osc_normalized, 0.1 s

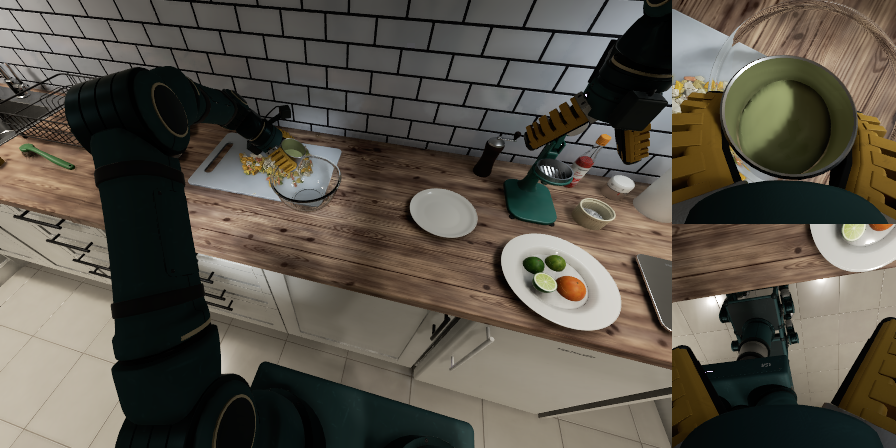R 509 -230 406, 0 0 -100, 0 -100 0, 87. L 672 308 173, 33 -53 -78, -92 -36 -15, 61. Camera 84 20 663, 61 16 -78, 26 -97 0

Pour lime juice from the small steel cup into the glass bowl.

[0.000, 0.000, 0.000, 0.000, 0.000, 0.000, -1.00, 0.003, -0.007, -0.017, 0.093, 0.005, 0.000, -0.18]
